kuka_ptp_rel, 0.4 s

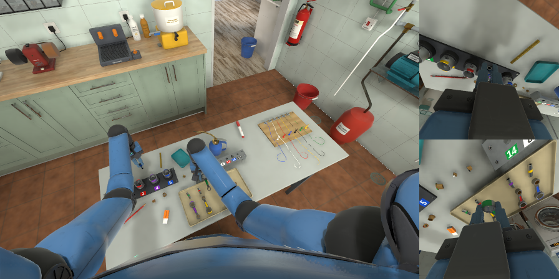R joints -29 15 82 -1 -109 34, 435 -19 921, -17 -11 -98, -8 -99 12, 29. L joints 13 27 65 3 -102 19, 546 311 921, -16 -10 -98, 52 -85 0, 11. Torso joints 810. Base. Camera 102 -8 1725, 57 -6 -82, -11 -99 0

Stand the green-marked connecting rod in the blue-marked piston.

R: PTP_REL {A1 -11.67, A2 -4.16, A3 9.77, A4 -14.77, A5 16.10, A6 11.91}
R: GRIP(0.0)
L: PTP_REL {A1 -0.04, A2 0.04, A3 -0.07, A4 -0.01, A5 0.03, A6 0.04}
L: GRIP(0.3)
